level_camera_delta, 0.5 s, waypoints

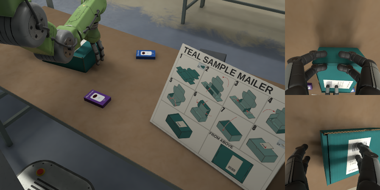R -252 645 998, -28 95 13, -88 -30 37, 126, tips 19 -73 147, 18 73 147, -18 73 147, -18 -73 146. L -462 640 1084, 22 97 -9, 39 -1 92, 25, tips 18 21 130, 18 -20 130, -18 -21 129, -18 20 130. Base. Camera 1494, 0 67 74, 100 0 0

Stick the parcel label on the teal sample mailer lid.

R494494486499499499499i500499500m500496501r500500500 L500508498500500501501t500500500i500500499m500501504r500503504 B500500500
